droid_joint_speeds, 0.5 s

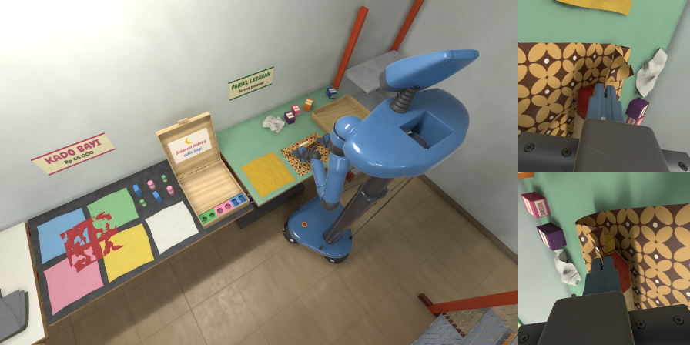R joints -38 -24 121 -34 -58 136, 411 -91 920, 77 0 -64, -64 0 -77, 2. L joints -25 -28 124 -25 -51 123, 413 139 921, 77 0 -64, 64 0 77, 2. Torso joints 745. Base. Camera -316 1004 2323, 43 -33 -84, -55 -84 5

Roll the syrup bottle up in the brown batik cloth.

[-0.04, -0.03, -0.05, -0.10, 0.07, 0.12, 0.94, -0.04, -0.03, -0.05, -0.11, 0.09, 0.13, 1.00, 0.000, 0.000, 0.000, 0.000]
